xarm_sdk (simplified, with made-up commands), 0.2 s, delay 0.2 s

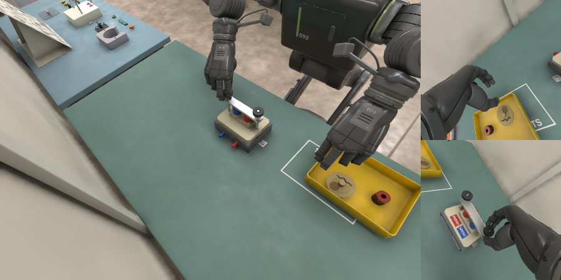R 469 -60 143, 0 0 -100, 87 49 0, 25, tips 15 26 124, 24 66 126, 6 67 125, -10 40 66, -21 39 59. L 482 262 167, 0 0 -100, -100 1 0, 34, tips 15 -22 125, 23 -71 126, 7 -72 126, -10 -40 66, -21 -39 59. Base. Camera 795 287 606, -31 -47 -83, -71 69 -13
right.set_servo_cartesian([468.8, -60.5, 143.3, -179.9, -0.1, 119.4])
right.set_gripper_position(224)
right.move_thumb(14.6, 26.2, 124.2)
right.move_index(24.2, 65.7, 125.8)
right.move_middle(6.0, 67.2, 125.4)
right.move_ring(-10.1, 39.9, 65.7)
right.move_little(-21.4, 38.8, 59.2)
left.set_servo_cartesian([481.7, 261.6, 166.5, -179.9, -0.1, -90.4])
left.set_gripper_position(304)
left.move_thumb(15.0, -22.1, 124.7)
left.move_index(23.4, -71.1, 125.5)
left.move_middle(6.6, -71.8, 125.8)
left.move_ring(-9.8, -40.0, 66.1)
left.move_little(-21.4, -38.6, 59.4)
base.move(0.0, 0.0, 0.0)

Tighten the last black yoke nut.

right.set_servo_cartesian([468.7, -60.3, 143.1, -179.8, -0.2, 91.3])
right.set_gripper_position(70)
right.move_thumb(15.6, 36.2, 121.2)
right.move_index(22.9, 59.8, 124.3)
right.move_middle(6.0, 61.2, 123.4)
right.move_ring(-10.1, 39.9, 62.7)
right.move_little(-20.3, 38.8, 55.8)
left.set_servo_cartesian([481.6, 261.4, 166.7, -179.9, -0.1, -90.5])
left.set_gripper_position(305)
left.move_thumb(15.4, -21.8, 124.7)
left.move_index(23.4, -71.2, 125.5)
left.move_middle(6.6, -72.1, 125.8)
left.move_ring(-9.9, -40.0, 66.3)
left.move_little(-20.9, -38.6, 58.6)
base.move(-0.1, 0.0, 0.0)
